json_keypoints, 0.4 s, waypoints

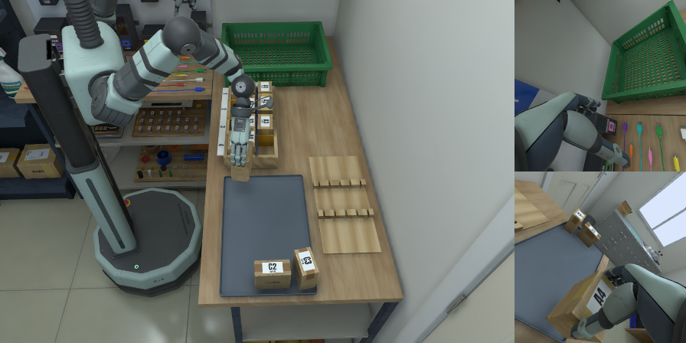R 406 -340 191, 1 1 -100, -46 -89 -1, 81, tips 13 -10 103, 18 91 103, 4 89 105, -10 89 102. L 398 389 283, 1 0 -100, -88 -47 -1, 81, tips 13 10 103, 18 -89 104, 3 -89 105, -11 -90 102. Base. Camera 165 -1146 1098, 21 61 -77, 94 -33 0
{"right": {"points": [404.7, -340.3, 311.4, 428.8, -294.9, 191.9, 382.5, -384.2, 191.0], "thumb": [12.8, -10.0, 102.9], "index": [17.5, 90.6, 103.1], "middle": [3.6, 89.0, 105.5], "ring": [-10.4, 88.8, 102.0]}, "left": {"points": [396.5, 389.0, 402.7, 353.2, 365.1, 282.3, 442.0, 412.5, 283.0], "thumb": [12.6, 10.3, 103.3], "index": [17.7, -89.0, 104.3], "middle": [3.4, -89.5, 105.3], "ring": [-10.6, -90.1, 102.1]}, "base": [0.0, 0.0, 0.000]}

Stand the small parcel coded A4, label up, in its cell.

{"right": {"points": [484.9, -264.3, 344.6, 503.3, -221.0, 225.0, 467.8, -306.1, 224.2], "thumb": [12.2, -0.6, 105.0], "index": [17.1, 86.3, 104.5], "middle": [3.7, 85.9, 105.9], "ring": [-10.2, 85.3, 102.6]}, "left": {"points": [397.7, 390.4, 401.8, 354.3, 366.4, 281.4, 443.1, 413.8, 282.1]}, "base": [0.0, -0.1, 0.000]}
